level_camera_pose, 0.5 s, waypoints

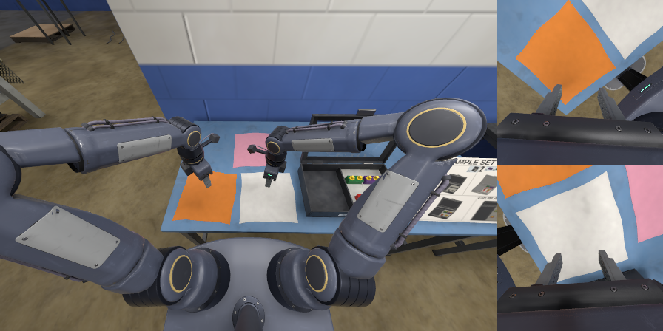R 88 588 358, -3 100 1, 28 0 96, 60. L -168 521 315, 0 100 0, 66 0 -75, 60. Base. Head 0 54. Camera 743, 0 81 58, 100 0 0
R522647340497600501528500596060 L458630329500600500566500425060 B500500500 E500500

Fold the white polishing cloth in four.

R546659338500600500501500600060 L485650336499600500513500401060 E499500
